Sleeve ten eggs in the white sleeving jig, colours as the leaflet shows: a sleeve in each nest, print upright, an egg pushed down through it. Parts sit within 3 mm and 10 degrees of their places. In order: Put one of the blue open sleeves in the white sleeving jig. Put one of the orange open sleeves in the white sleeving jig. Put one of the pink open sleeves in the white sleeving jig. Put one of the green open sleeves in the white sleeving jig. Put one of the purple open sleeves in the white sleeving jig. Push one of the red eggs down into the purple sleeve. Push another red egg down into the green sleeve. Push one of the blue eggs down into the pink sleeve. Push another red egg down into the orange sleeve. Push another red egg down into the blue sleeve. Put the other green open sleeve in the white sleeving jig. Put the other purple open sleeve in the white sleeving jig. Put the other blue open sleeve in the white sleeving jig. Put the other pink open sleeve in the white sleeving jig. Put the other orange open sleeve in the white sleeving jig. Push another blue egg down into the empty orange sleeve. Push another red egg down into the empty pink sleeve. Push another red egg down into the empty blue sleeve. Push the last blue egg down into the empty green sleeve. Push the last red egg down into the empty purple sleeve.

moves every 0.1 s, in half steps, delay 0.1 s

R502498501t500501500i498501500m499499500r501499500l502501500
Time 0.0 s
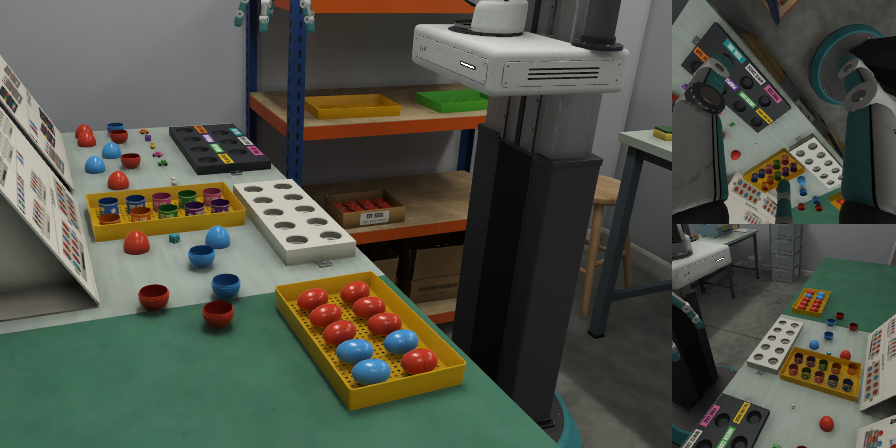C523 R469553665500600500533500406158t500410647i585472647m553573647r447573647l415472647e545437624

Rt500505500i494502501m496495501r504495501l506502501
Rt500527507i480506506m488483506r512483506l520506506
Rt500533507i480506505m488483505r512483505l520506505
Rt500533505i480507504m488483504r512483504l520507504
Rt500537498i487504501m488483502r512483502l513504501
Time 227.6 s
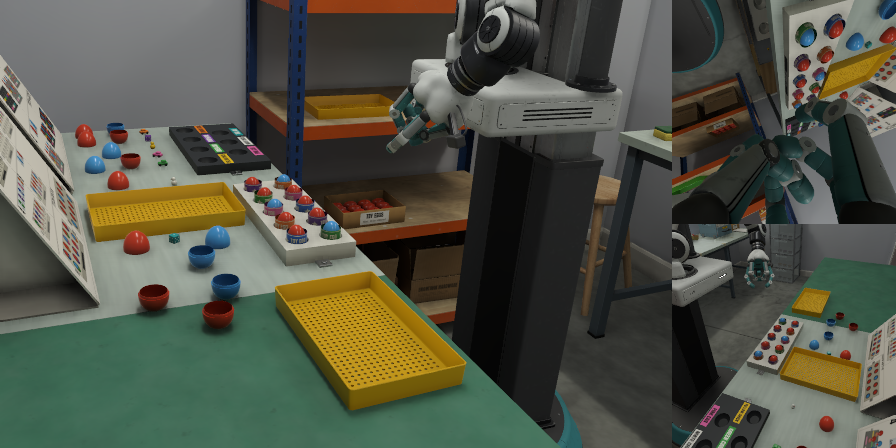C523 R531581540449574543444433549020t500529598i531490646m505488614r494489615l469490647e571454575

hold
hold
hold
Rt500473536i490503500m507524530r492521528l509503500
Rt500449547i493502500m511526529r490530530l506502500
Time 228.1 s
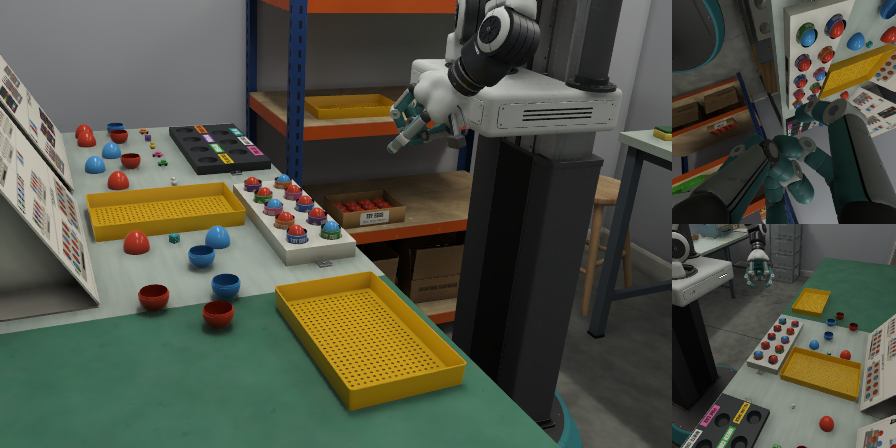C523 R531581540449574544444433549020t500529598i531490646m505488614r494489615l469490647e571454574

Rt500451540i498500500m511526524r489526523l502501500
Rt500456521i505498500m513522510r492519509l495499499
Rt500476507i510497500m508520505r491517504l491497499
Rt500483502i511496500m508518503r491516503l489497500
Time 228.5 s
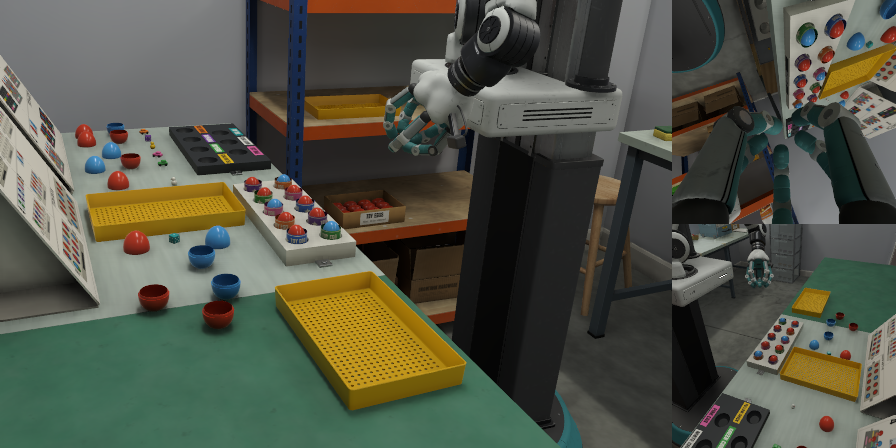C523 R531581540449574544444433549028t500478645i527491647m516515643r484516644l473491647e571454574

Rt500486500i512496500m507514501r491515501l488496500
Rt500488499i512496500m507511500r493512500l488496500
Rt500488499i512496500m507510500r494511500l488496500
Rt500489499i511496500m506510500r494510500l488496500
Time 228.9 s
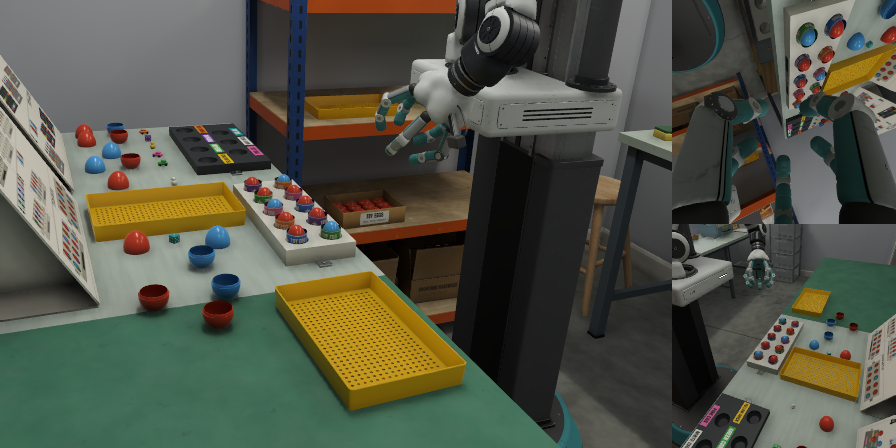C523 R531581540449574544444433549069t500457647i540487647m525533646r475534646l460487647e571454574

Rt500488500i511496500m507510500r493510500l488496500
Rt500488500i511496500m507510500r493510500l489496500
Rt500488500i512496500m507510500r493510500l489496500
Rt500489500i512497500m507510500r493510500l489496500
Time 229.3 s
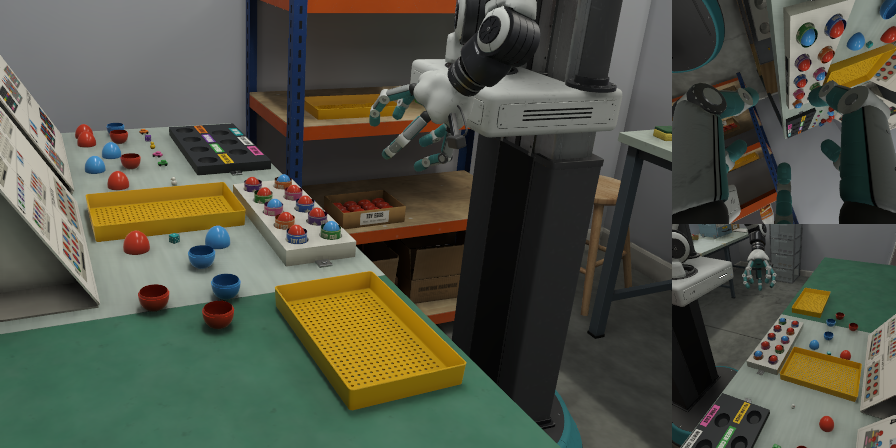C523 R531581540449574544444433549097t500443646i553482647m533545646r467545646l447483647e571454574

Rt500489500i512497500m507510500r493510500l488496500
Rt500488500i511497500m507510500r493510500l488497500
Rt500492500i511496500m507510500r493509500l489497500
Rt500488500i511496500m507510500r493509500l489497500
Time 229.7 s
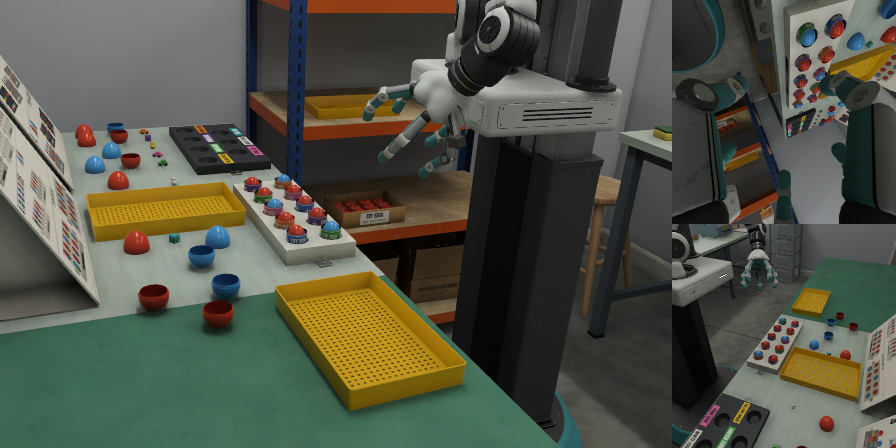C523 R531581540449574544444433549125t500429647i567479647m541557647r459557647l433478647e571454574

Ri511496500m507509500r493509500l489496500
Rt500488500i511496500m507509500r495507501l489496500
Rt500491500i508497499r495506500l492497499
Rt500495501m503504500r497504500l496499500
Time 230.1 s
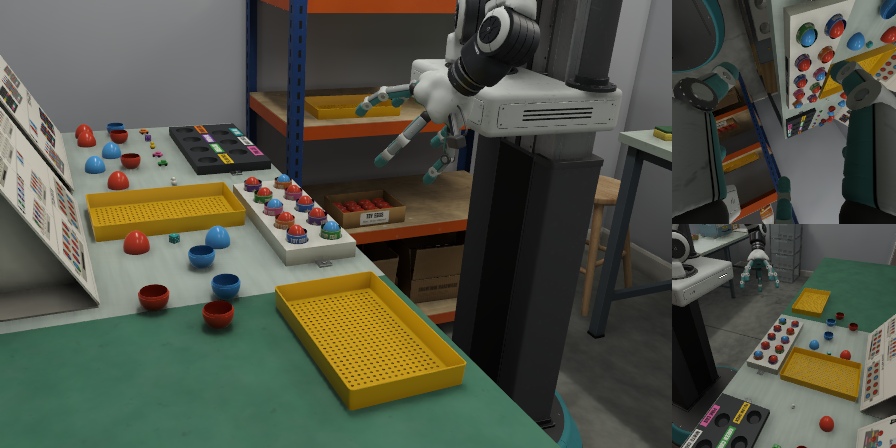C523 R531581540449574544444433549153t500416647i581474647m550569647r450569647l419474647e571454574

Rt500498500
Rt500499500l499500500
hold
hold
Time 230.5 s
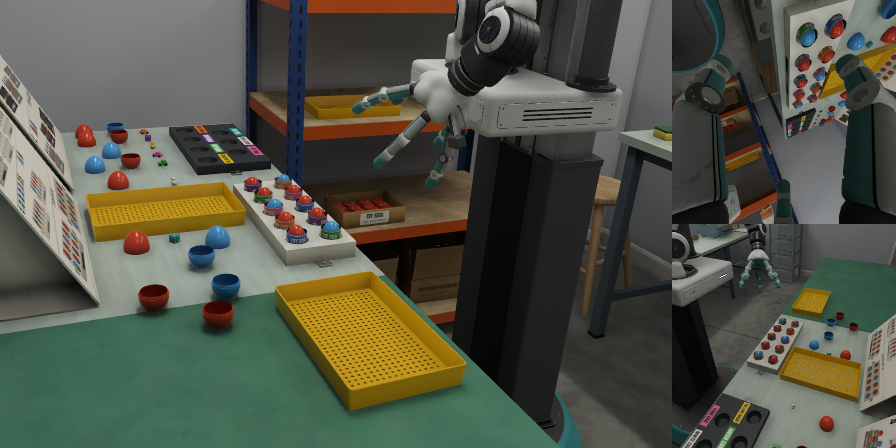C523 R531581540449574544444433549158t500410647i585472646m553573647r447573647l414472647e571454574

hold
Rt500501500
hold
hold
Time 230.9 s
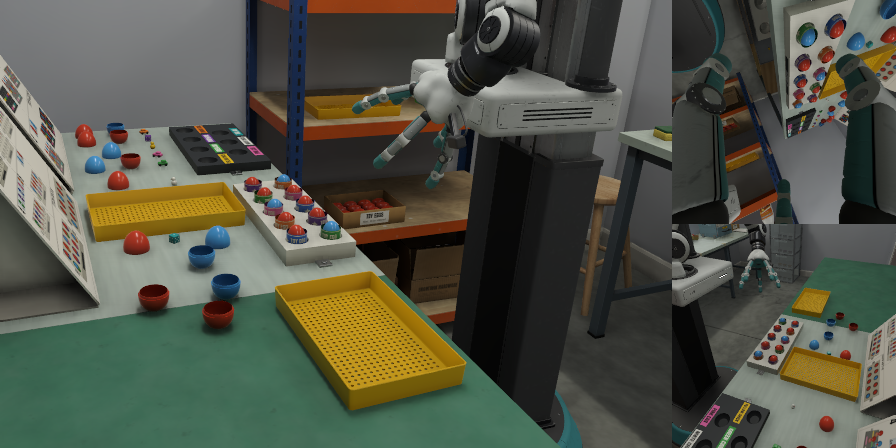C523 R531581540449574544444433549158t500410647i585472646m553573647r447573647l414472647e571454574

hold
hold
hold
hold
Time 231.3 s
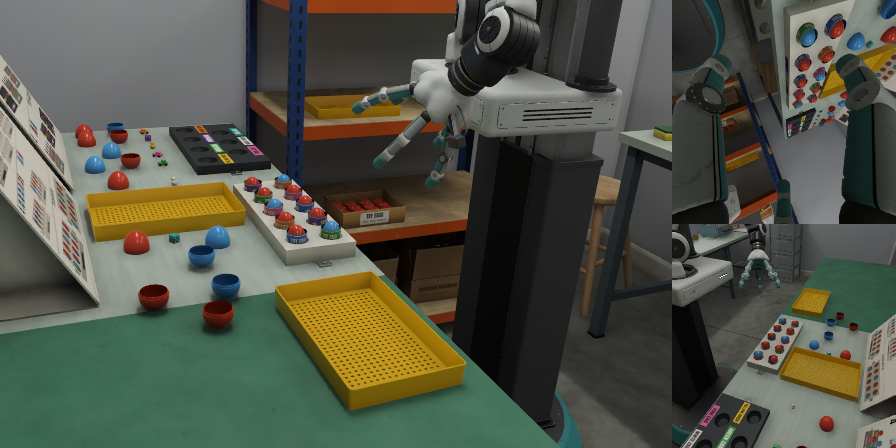C523 R531581540449574544444433549158t500410647i585472646m553573647r447573647l414472647e571454574

done
